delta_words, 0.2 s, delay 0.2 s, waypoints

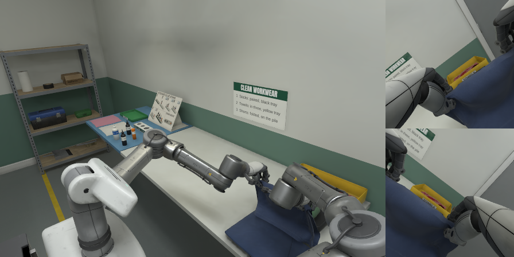R 383 668 775, 27 94 21, 75 -34 57, 5, tips 18 44 133, 24 64 135, 6 65 135, -11 61 132. L 263 667 933, 27 94 21, -74 34 -57, 4, tips 17 -44 133, 25 -64 136, 6 -64 135, -12 -61 132. Base. Camera 851, -2 38 92, 100 6 0

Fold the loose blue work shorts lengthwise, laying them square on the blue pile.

R left 20 down 10 near 15 tipnear 1 close 4t501513495i499492498m500496499r500500499 L left 20 down 10 near 15 tipaway 1 tipright 1 close 4t501488495i498510497m500504498r500502499 B500499500
